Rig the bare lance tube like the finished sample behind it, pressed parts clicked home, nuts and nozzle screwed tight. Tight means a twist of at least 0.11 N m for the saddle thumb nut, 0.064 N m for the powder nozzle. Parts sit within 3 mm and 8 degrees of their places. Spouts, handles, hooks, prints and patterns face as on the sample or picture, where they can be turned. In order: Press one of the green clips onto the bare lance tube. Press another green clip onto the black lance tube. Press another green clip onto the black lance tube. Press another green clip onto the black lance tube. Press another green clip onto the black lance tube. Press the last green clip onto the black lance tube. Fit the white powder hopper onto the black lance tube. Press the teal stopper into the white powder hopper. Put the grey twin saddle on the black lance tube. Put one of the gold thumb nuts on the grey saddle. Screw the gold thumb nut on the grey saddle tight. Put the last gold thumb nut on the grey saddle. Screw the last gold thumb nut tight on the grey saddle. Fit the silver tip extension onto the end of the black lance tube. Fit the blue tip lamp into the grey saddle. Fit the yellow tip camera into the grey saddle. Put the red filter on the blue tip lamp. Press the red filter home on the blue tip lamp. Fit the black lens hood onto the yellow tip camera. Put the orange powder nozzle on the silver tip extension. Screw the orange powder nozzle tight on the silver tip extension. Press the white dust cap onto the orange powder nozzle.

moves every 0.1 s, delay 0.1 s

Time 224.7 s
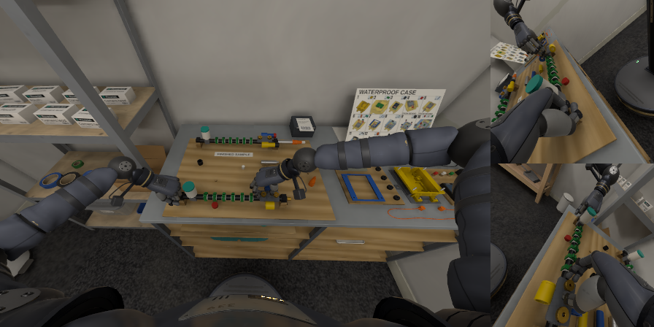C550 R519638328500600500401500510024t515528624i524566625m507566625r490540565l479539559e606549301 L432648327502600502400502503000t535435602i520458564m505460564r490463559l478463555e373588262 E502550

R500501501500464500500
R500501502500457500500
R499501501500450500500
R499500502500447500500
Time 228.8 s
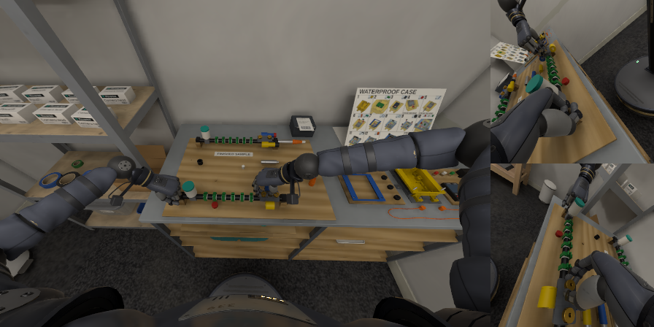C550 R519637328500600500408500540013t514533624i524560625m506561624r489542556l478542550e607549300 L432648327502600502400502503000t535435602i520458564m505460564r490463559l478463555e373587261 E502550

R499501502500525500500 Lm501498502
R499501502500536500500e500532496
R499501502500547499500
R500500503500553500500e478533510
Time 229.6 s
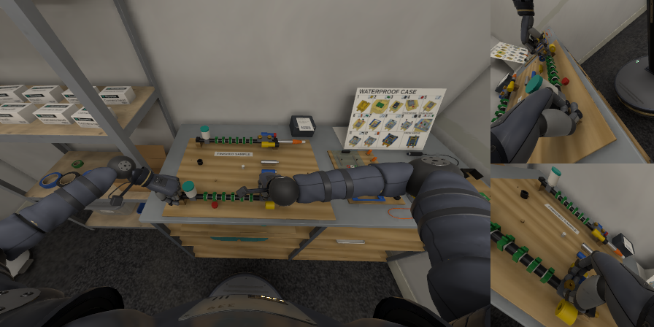C550 R518637328499600500503500600013t515533624i524561625m506560624r489542556l478542550e598575302 L432648327502600502400502503000t535435602i520458564m506459564r490463559l478463555e373587262 E502550

R500500502499526499500e476512507
R500501502499513499500t503511497i499494498r500501500 Lm500499503
hold
hold
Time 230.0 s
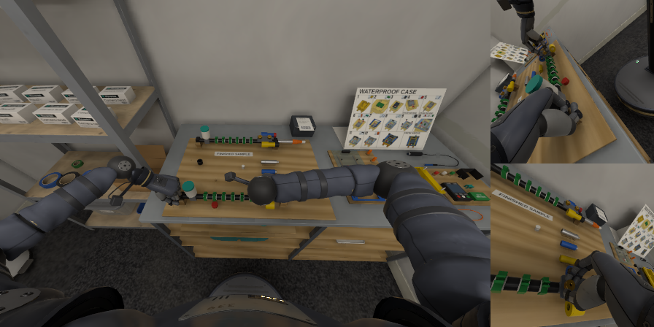C550 R518637328499600500544500590013t515533624i524561625m506560624r490543556l478542550e588581305 L432647327502600502400502503000t535435602i520458564m506459564r490463559l478463555e373587261 E502550

R500500502500497499500t502508498i499496499m500497499
R500500502500492499500t500502500i500499500m500499500
R500501502500482500500t499499500i500501500m500501500 Lm499499502
R500501502499472500500t499498500i500502500m500503500
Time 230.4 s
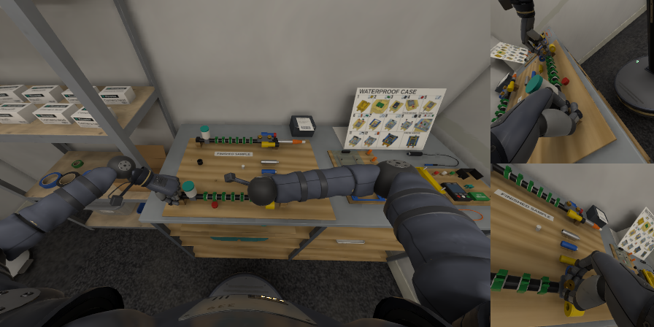C550 R518637328500600500535500594014t516532625i524561625m506560625r490543556l478542550e591579305 L432647327502600502400502503000t535435602i520458564m506460564r490463559l478463555e373587261 E502550

R500501501499460500500t499497500i500504500m500504500e534478489
R500501501500451500500m500504500
R500501501500447500500m500502500e538470483
R500501501499448500500 Lm501499502
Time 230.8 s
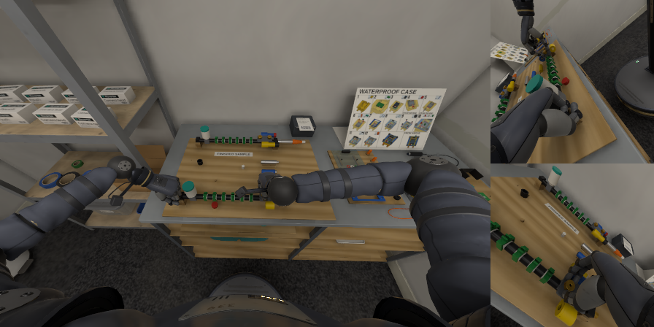C550 R518637328501600500484500599020t515529625i524564625m506564625r490543556l478542550e602572300 L432648327502600502400502503000t535435602i520458564m505460564r490463559l478463555e373587261 E502550

R500501501499451501500t500499500i500501500r500499502l501499502e520467491
R500501501499455501500l501498502
R500501502499462501500m500501501r500500503l501498503
R499501502500472501500r500500502e488464511 Le502503501
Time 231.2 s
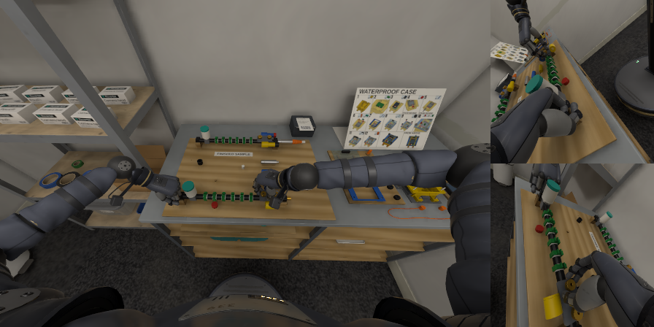C550 R518637328501600500422501562022t516529624i524565625m506565624r490542557l478541552e610558297 L432648327502600502400502503000t535435602i520458564m506460564r490463559l478463555e373587262 E502550

R500501502500479500500m500501500
R501501503499481500500r500500502l500500502e486475509
R500501504500481500500t499499500r500500502e496497503
R499501503500479500500l501499502e506523497
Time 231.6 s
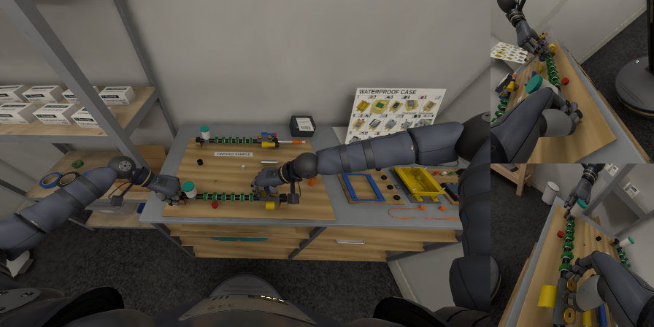C550 R519637328500600500404500527023t516528625i524566625m506566625r490542560l478540554e605545302 L432648327502600502400502503000t535435602i520458564m506460564r490463559l478463555e373587262 E502550

R500501501500473499500r500500502l501499503e509541494
R500501501500468500500r500500502e503545496
R500501501499464500500r500500502e494537501
R499501501499457500500l500500502
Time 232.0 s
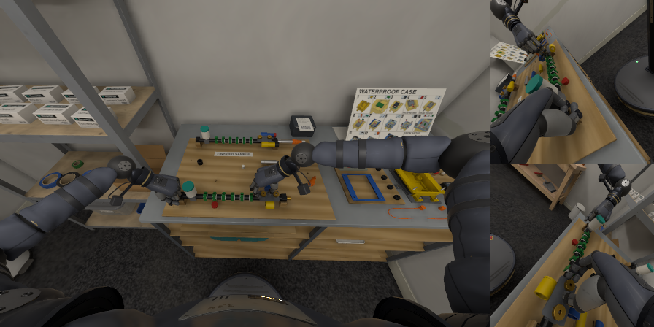C550 R518637328500600500401500485023t515527624i524566625m506566625r490542563l479539557e605562300 L432648327502600502400502503000t535435602i520458564m506460564r490463559l478463555e373587261 E502550

R499501502500451500500r500499501
R499501502500448500500r500499501e462506521
R499501502500446500500
R499501502500446499500r500499501l500500501e454498520
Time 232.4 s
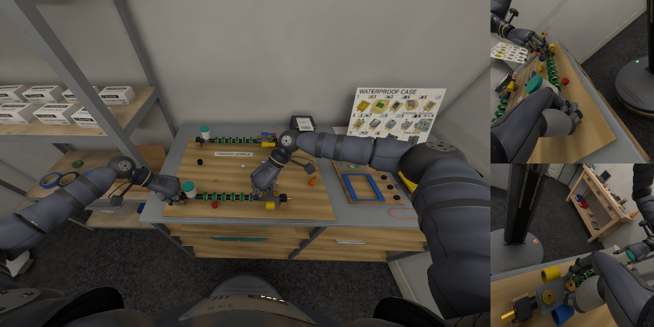C550 R518637328500600500428500430024t515527624i524566625m506566625r490542564l479539559e595566306 L432648327502600502400502503000t535435602i520458564m506460564r490463559l478463555e373587261 E502550

R500501501500447499500
R500501502501447499500r500499501e457488515
R500501502501448499500r500499501
R500501503500459498500
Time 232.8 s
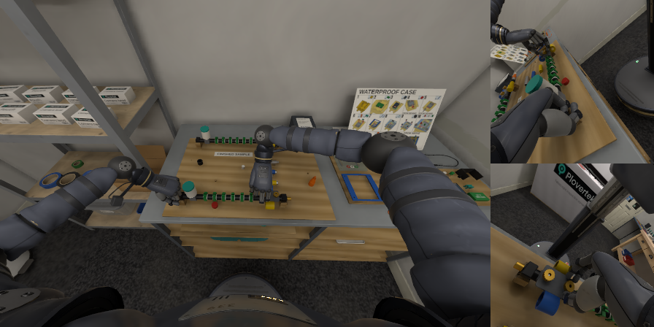C550 R518637328499600500510500400024t515527624i524566625m506566625r490541565l478539560e573563315 L432648327502600502400502503000t535435602i520458564m506460564r490463559l478463555e373587261 E502550

R500501502500474499500
R501501502500487499500
hold
hold
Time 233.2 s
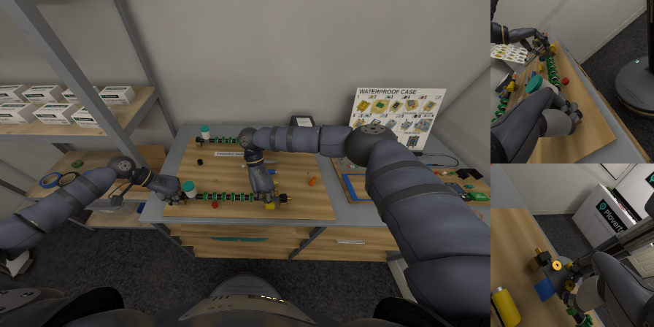C550 R518637328500600500542500409024t515527624i524566625m506566625r490540566l478539560e568563316 L432648327502600502400502503000t535435602i520458564m506460564r490463559l478463555e373587261 E502550

hold
R499501502500502500500t500505500i500496500m500497501e501496500
R500501502500505500500i500495500m500496501
R500501502500505500500t500505500i500495500 Lm499499503
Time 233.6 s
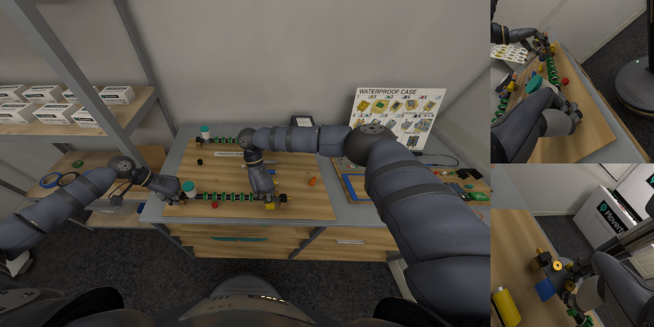C550 R518637328500600500541500409020t515529625i524564625m506565625r490540566l478539560e568562316 L432647327502600502400502503000t535435602i520458564m506460564r490463559l478463555e373587261 E502550

R500501502500503500500t500502499i500500499m500500499
R500501501500504500500t501506498i499499499m500499498r500500499l501501498
R500501501500507500500t502511497i499497499m500497498r500500497
R500500501500517500500t502512496i499496499m500496498l501501497 Lm501499502
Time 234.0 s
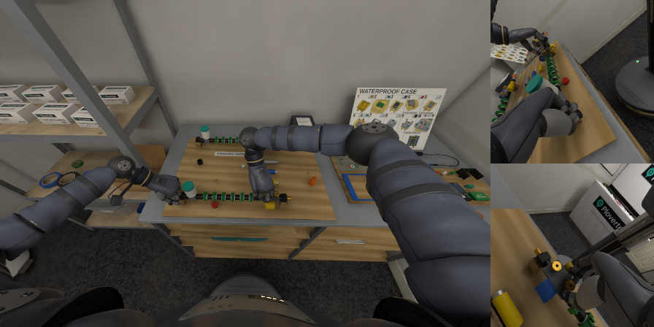C550 R519637328500600500536500407017t514531624i524562625m506563625r490540566l478539560e569562316 L432647327502600502400502503000t535435602i520458564m505460564r490463559l478463555e373587261 E502550

R500500501500528500500t502512497i499495499m500496499r500500497
R500501501500540501500i499494498r500500497l501500498e527503494
R500501501500548501500t502511497m500496499l500500498
R500501501500552500500r500500497l500500498e542502486
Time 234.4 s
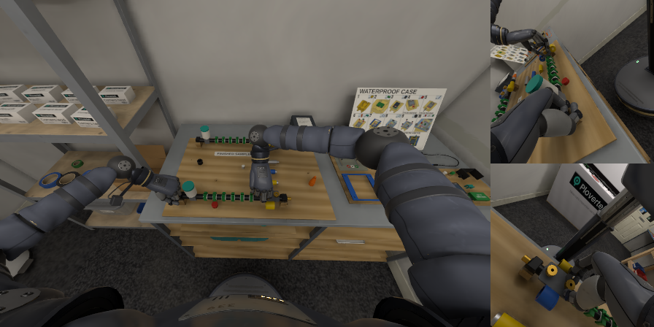C550 R519637328500600501497501400013t514533624i523561625m506561624r490540562l479540556e577564314 L432647327502600502400502503000t535435602i520458564m505460564r490463559l478463555e373587261 E502550

R500500501499553500500l500500498
R499500501500553501500r500501497l500501498e543498481
R499501501500552501500
R500501501500551501500r500501498l500501498e536489480
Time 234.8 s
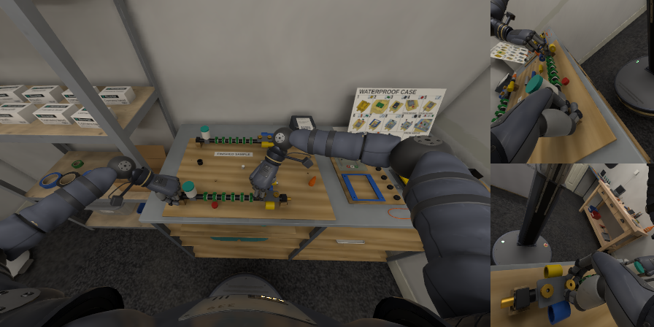C550 R518637328501600500421501439013t514533624i523561625m506560624r490540559l479540554e599564305 L432648327502600502400502503000t535435602i520458564m505460564r490463559l478463555e373587261 E502550

R500500501500549501500
R499500502500539501500e516478491
R499501502500528500500r500501499l500501499
R499500502500522500500 Lm500498502
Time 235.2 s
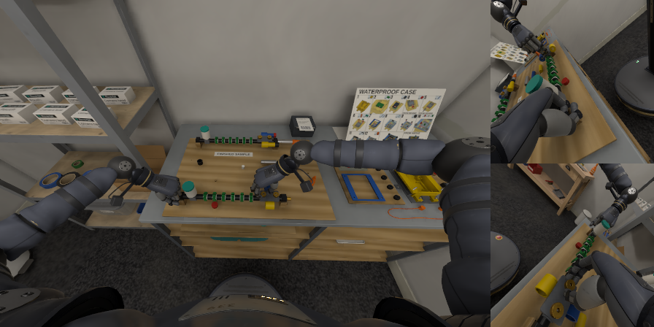C550 R518637328500600500400500498013t514533624i523561625m506561624r490541557l478541552e607555300 L432648327502600502400502503000t535435602i520458564m506460564r490463559l478463555e373587262 E502550

R499500502500521500500e496474503
R500501502500520500500r499501499l500500499
R499501501499520500500
R499501501499521500500
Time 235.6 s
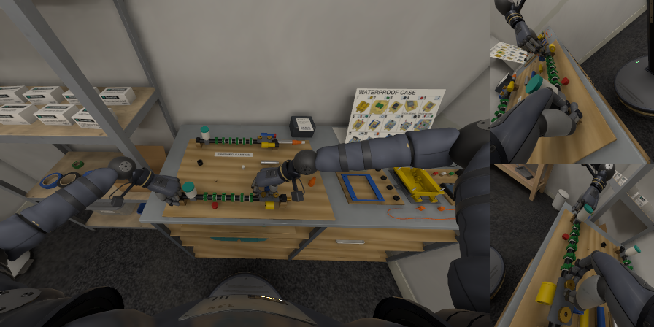C550 R519638328500600501403500525013t514533624i523561625m506561624r490542557l478542551e606548301 L432649327502600502400502503000t535435602i520458564m505460564r490463559l478463555e373588261 E502550

R499501501500522500500e511520493
R499500502500522500500
R499500502500523500500
R499501502500533499500
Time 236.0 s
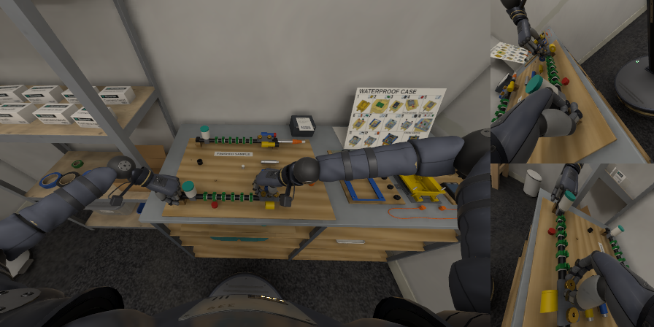C550 R518637328500600500415500553013t514533624i523561625m506561624r490542556l478542551e609553298 L432647327502600502400502503000t535435602i520458564m505459563r490463559l478463555e373587261 E502550

R499501502500546500500e494537500
R500500503500552500500
R500500503500554500500
R499500503500554499500e461529518 Lm500499503
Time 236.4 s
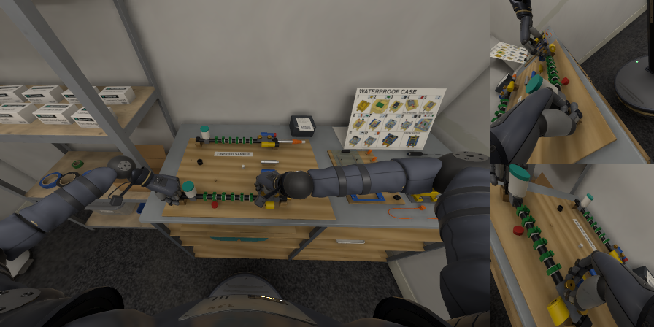C550 R518637328499600500470500595013t514533624i523561625m506561624r490542556l478542551e603572300 L432648327502600502400502503000t535435602i520458564m505459564r490463559l478463555e373587261 E502550

R500500502500552499500
R500500502500541499500e464520512
R500500502500529499500
R500500502499516499500 Lm500499502
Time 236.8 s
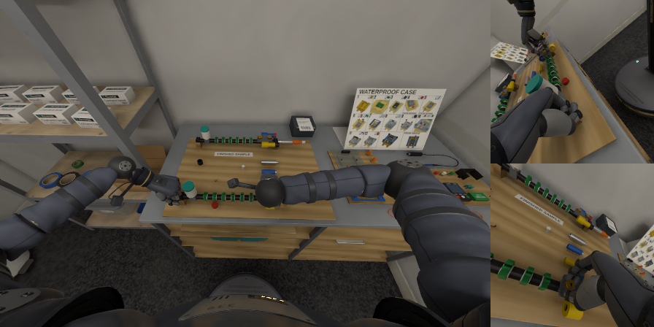C550 R518637328499600500531500595013t514533624i523561625m506561624r490542556l478542551e591580304 L432648327502600502400502503000t535435602i520458564m505460564r490463559l478463555e373587261 E502550

hold
hold
hold
hold
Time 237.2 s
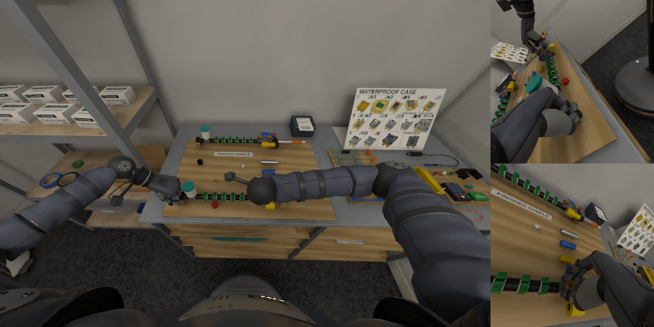C550 R518637328499600500544500590013t514533624i523561625m506561624r490542556l478542551e588582305 L432648327502600502400502503000t535435602i520458564m505460564r490463559l478463555e373587261 E502550

hold
R501499502
hold
hold
R500500502500497500500t501509498i499496499m500497499r500501500
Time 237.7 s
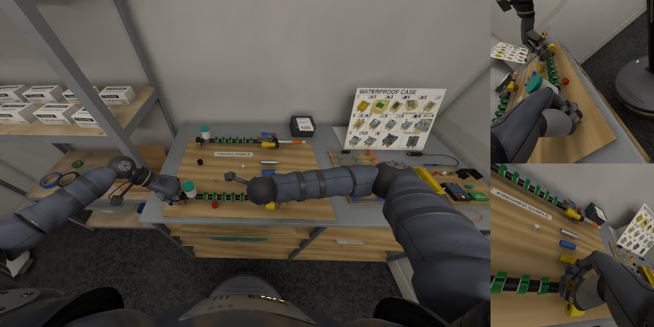C550 R518637328500600500544500590013t515533624i523561625m506560624r490542556l478542551e588582305 L432648327502600502400502503000t535435602i520458564m505460564r490463559l478463555e373587261 E502550

R500499502500493500500t500503499i500498499m500499499
R501499502500483500500t500499500i500501500m500501500r500499500
R500500502500471500500t500498500i500502500m500502500r500499500e524483494
R500501501500459500500t500498499i500504500m500504500
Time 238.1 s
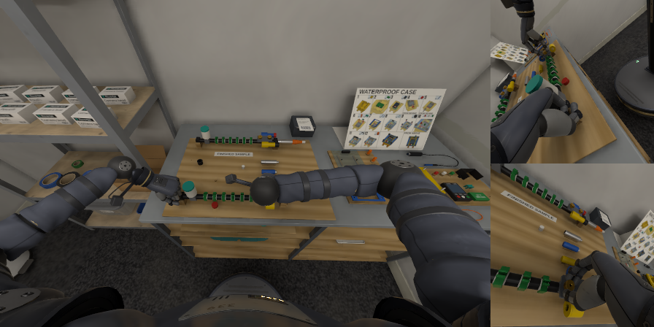C550 R519637328500600500531500595015t515531624i524561625m506560624r490543556l478542551e591580304 L432648327502600502400502503000t535435602i520458564m505460564r490463559l478463555e373587261 E502550

R500502501500451500500i500503500e539473485
R501502500500447500500t499499500i500501500m500502500 Lm500500502
R500501500499447500500
R500501500499451500500t500499500i500501500r500499502l500499501e518467492
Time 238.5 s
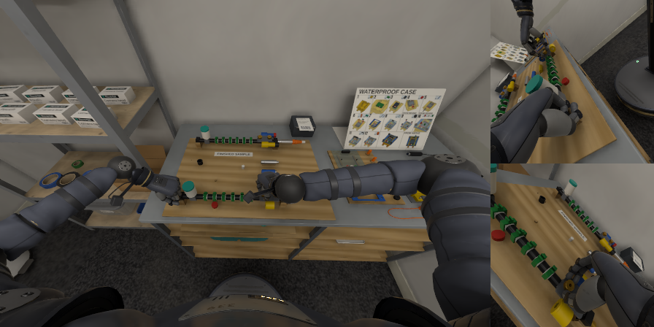C550 R519637328500600500465500594020t515529624i523564625m506564624r490542556l478542551e606569299 L432648327502600502400502503000t535435602i520458564m505460564r490463559l478463555e373587262 E502550

R499501501499455500500t500499500m500501501r500499506l501498505 Lm500499502
R499500502499462501500m500502501r500500505l501499504
R499500502499472501500r500500504l501499503 Lm500498502
R500501502500478501500r500500502l500500502e484467511
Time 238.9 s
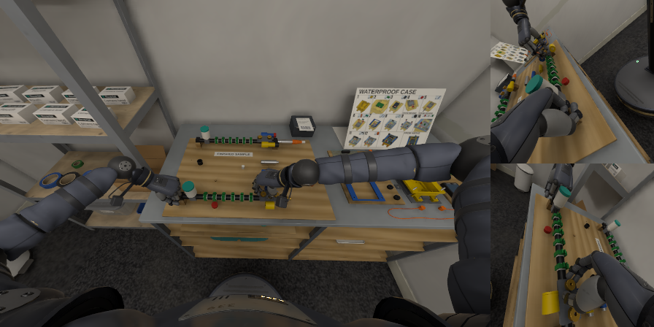C550 R519637328501600500414501552022t515528624i523565625m506565625r490541561l478540554e609554298 L432648327502600502400502503000t535435602i520458564m505461564r490463559l478463555e373587261 E502550

R500501502500481500500r500500502e486474509
R500500503500482500500r500500502l500500502e493496504
R499501502500480500500i500501500r500500502e504520498
R499501501499474500500r500500502l501500502e509538495 Le501501502
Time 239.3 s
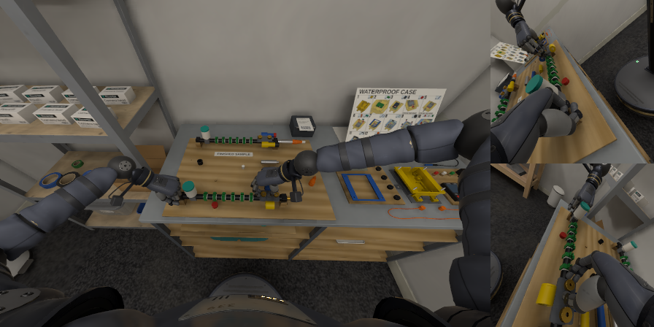C550 R519637328500600501403500524023t515528624i523565625m506566625r490541563l478540556e605545302 L432648327502600502400502503000t535435602i520458564m505460564r490463559l478463555e373587262 E502550

R500501501499468500500r500500502e504545496
R500501501500465500500e497539499
R500501501500458500500r500499501l500500501
R499501502500451500500
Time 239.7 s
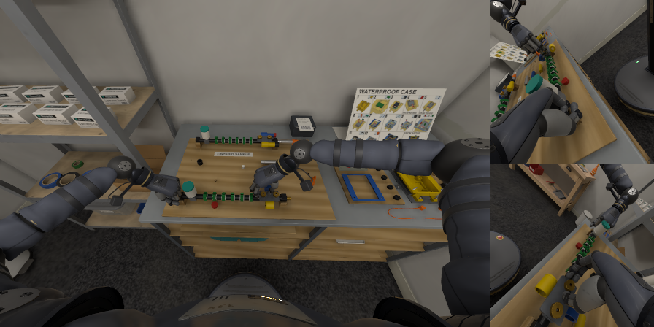C550 R519637328500600500404500473024t515528624i523566625m506566625r490541565l479540558e603564302 L432648327502600502400502503000t535435602i520458564m505460564r490463559l478463555e372587262 E502550

R498501502500447500500e461507522
R499501502500447499500l500499501
R500501502500447499500e454497521
R500501501500446499500
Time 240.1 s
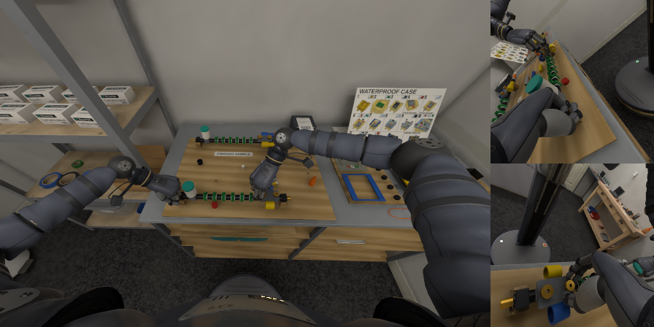C550 R519637328499600500450500413024t515528624i523566625m506566625r490540566l478539559e586566310 L432648327502600502400502503000t535435602i520458564m505460564r490463559l478463555e373587262 E502550

R500500502500446499500l501500500e456489515
R500501502501448499500
R500501503501459499500 Lm500499503
R500501502500472499500e481494504
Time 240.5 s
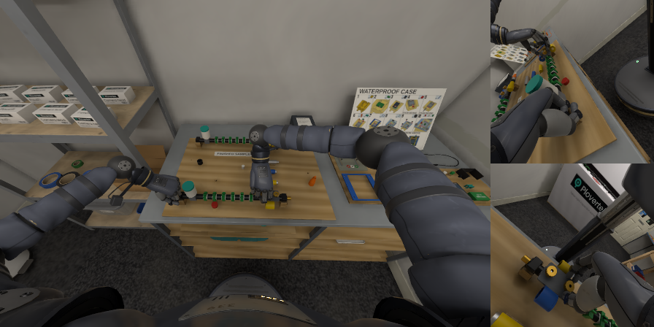C550 R519637328499600500517500402024t515528624i523566625m506566625r490540566l479539560e573563315 L432647327502600502400502503000t535435602i520458564m505460564r490463559l478463555e373587262 E502550

R500501502500485499500
hold
R500501502
Lm500499502
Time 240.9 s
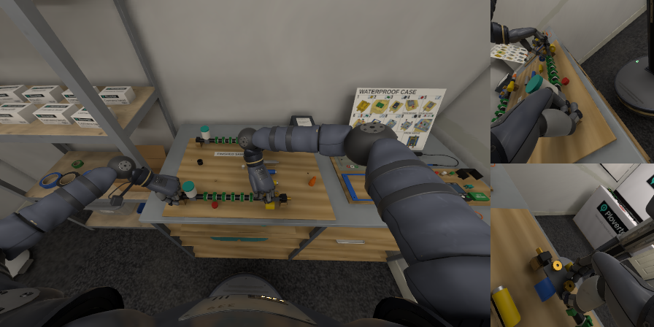C550 R519637328500600500543500410024t515528624i523566625m506566625r490540566l479539560e568562316 L432648327502600502400502503000t535435602i520458564m505460564r490463559l478463555e373587262 E502550

Rt500503500i500499500m500497500
R500501502500502500500t500504500i500497500m500496500
R500501502500505500500t500504500m500495500
R500501501500505500500t500504500i500497501m500496500
R500501501500503500500t501499500i500497501
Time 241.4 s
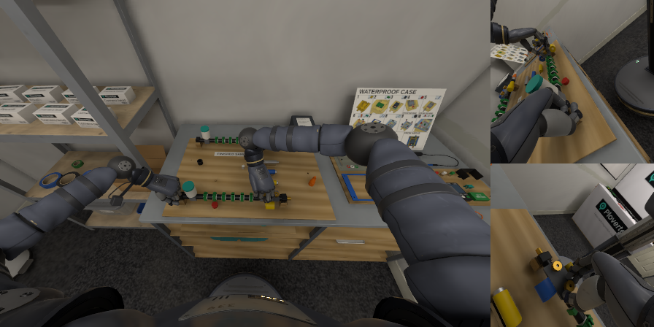C550 R519637328500600500540500408018t514530624i523564625m506562625r490540566l479539560e569562316 L432648327502600502400502503000t535435602i520458564m505460564r490463559l478463555e373587262 E502550

R499501501500503500500i500496500
R499501502500506500500t501506498i500499499m500498499
R500500502500516500500t501512497i499497498m500496498r500500497l500500497 Lm501498501
R500500501500527500500t501510498i499499499l501500497
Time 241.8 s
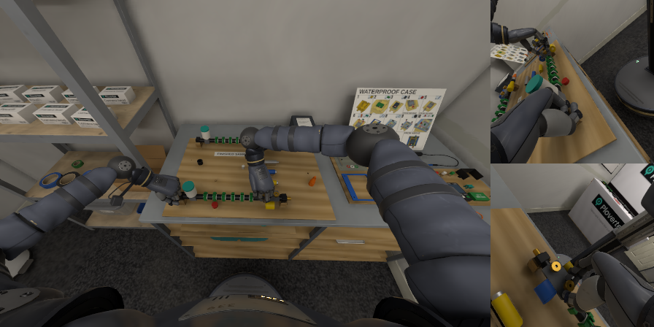C550 R519637328500600500534500406016t515530624i524561625m506560625r490540566l479539560e570563316 L432648327502600502400502503000t535435602i520458564m505460564r490463559l478463555e373587262 E502550

R500501501499535500500t501509498i499497499m500496498r500500497e524503494
R500501501499540500500t502511497i500496499m500495498r500500497l501501497 Lm500499502
R500500501500543500500t502513496i500495498m500494497e534501490
R500500501500543500500t502515495i499494498m500493497r500500497
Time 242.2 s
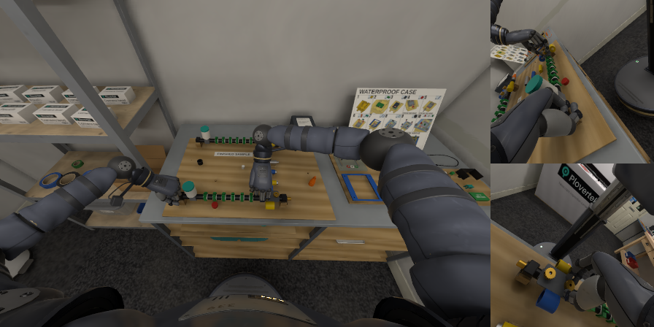C550 R519637328500600500478500403014t514532624i523561625m506560625r490540562l479540556e583564312 L432648327502600502400502503000t535435602i520458564m506459564r490463559l478463555e373587262 E502550

R500500501500543501500t503516495i499494498m500492497r500500497l500500498e536499486 Lm500500502
R500500501500543501500t503518494i499493498m500491496l500500498
R500500501500543501500r500501497l500500498 Lm499500502
R500500501500543501500m499491496l500501498e533492482
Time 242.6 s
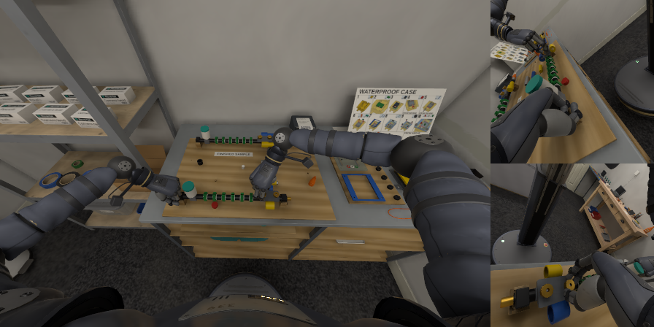C550 R519637328500600500424501435013t515533624i524561624m507560625r490540559l479540553e598564305 L432648327502600502400502503000t535435602i520458564m506460564r490463559l478463555e373587262 E502550

R500500501500543500500
R500500501500542500500
R499500501500536501500r500501499l500501499e514478492
R499500501500529501500
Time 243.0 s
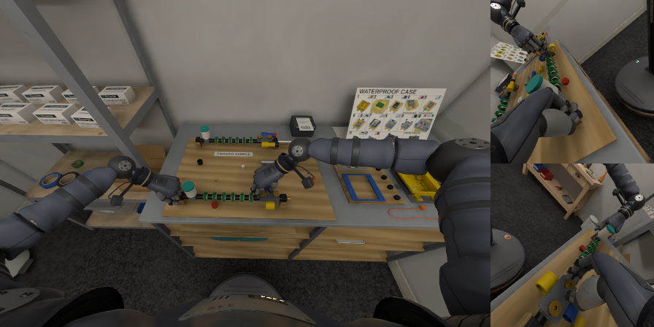C550 R519637328501600500401501485012t513534624i524561625m506560625r490541557l479541552e606560300 L432648327502600502400502503000t535435602i520458564m505460564r490463559l478463555e373587262 E502550

R499501502500525500500e498473502
R499501502500523500500t507517495r499502499e493469505
R499500501499521500500 Lm501498502
R499500500499520500500t508514496i498494498m500493497
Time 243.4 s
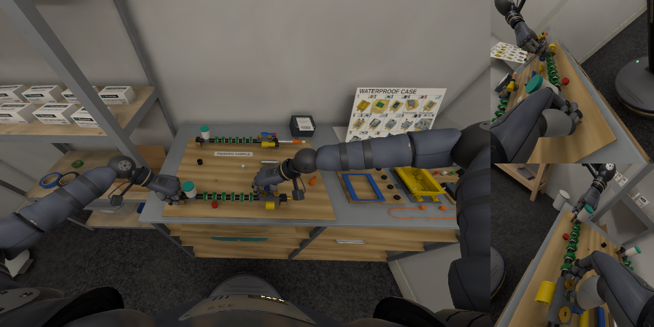C550 R519637328500600500404500528011t512534624i524560625m506559625r490542556l478542551e606547301 L432648327502600501400502503000t535435602i520458564m505460564r490463559l478463555e373587262 E502550

R499500500500521500500t508517494i498493497m500492496
R499500501500523500500t509517494
R499501502500531500500t507517494i498494498 Lm500499503
R499500502500539500500m500490495e501536495
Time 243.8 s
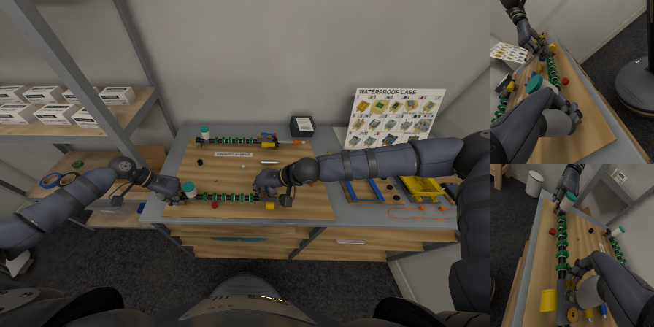C550 R518637328500600500415500552011t514534624i524559624m506560625r490543556l478542551e609555298 L432648327502600502400502503000t535435602i520458564m506460563r490463559l478463555e373587262 E502550

R500500503500543500500
R500500504500544500500
R500500504500545500500e475524513
R500500503500544500500e469520516
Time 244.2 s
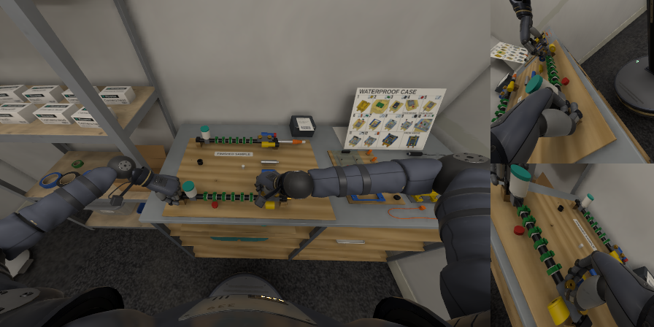C550 R519637328500600500467500594012t512534624i524560624m506561625r490543556l478542551e605571299 L432648327502600502400502503000t535435602i520458564m506460564r490463559l478463555e373587262 E502550

R499500502500543500500
R498500502500542500500t510518494i499492497m499493497
R498500502499535499500e469518510 Lm499499502
R497500502499524499500t512518494m500496499
